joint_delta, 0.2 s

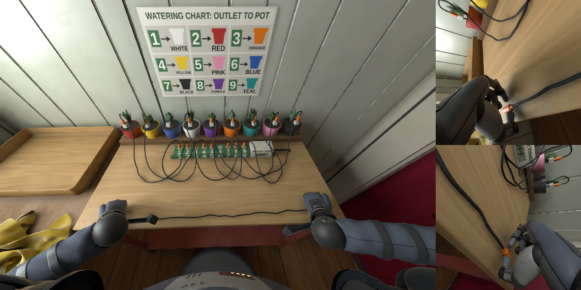R joints 46 77 -104 140 -9 -90 74, 320 -379 6, 3 -59 -81, 100 2 2, 10, tips 18 29 106, 18 64 108, 6 43 74, -10 40 66, -21 39 60. L joints -23 58 -22 142 -7 -99 59, 282 370 1, -19 43 -88, -94 -33 4, 10, tips 18 -29 106, 18 -65 108, 7 -43 74, -10 -40 66, -21 -39 59. Torso joints 682. Base. Head 0 48. Camera 129 0 591, 67 0 -74, 0 -100 0

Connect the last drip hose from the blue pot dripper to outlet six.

R494487498487496496503501t501500500i500500500m500500500r500500500l501500499 L480497485495446517523501t500500500i500500500m500500499r500500499l500500500 B500500500
